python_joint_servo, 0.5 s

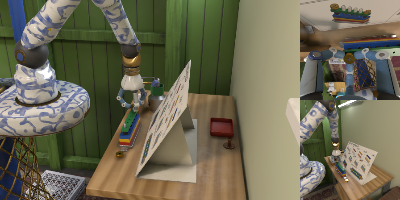R joints 15 37 45 130 -53 33 -165, 384 138 83, 2 0 -100, -57 -82 -1, 24, tips 0 -22 133, 16 10 134, -17 9 134. Torso joints 578. Base. Camera 647 -1020 669, -15 89 -42, 99 17 0
arm.servo_j([0.269, 0.641, 0.783, 2.262, -0.920, 0.572, -2.872])
arm.gripper.move(0.024)
arm.move_thumb(0.000, -0.022, 0.133)
arm.move_index(0.016, 0.010, 0.134)
arm.move_middle(-0.017, 0.009, 0.134)
torso.move(0.578)
base.move(0.000, 0.000, 0.000)

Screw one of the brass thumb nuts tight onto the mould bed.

arm.servo_j([0.219, 0.615, 0.719, 2.260, -0.852, 0.538, -2.629])
arm.gripper.move(0.007)
arm.move_thumb(0.000, -0.015, 0.129)
arm.move_index(0.009, 0.005, 0.127)
arm.move_middle(-0.008, 0.005, 0.127)
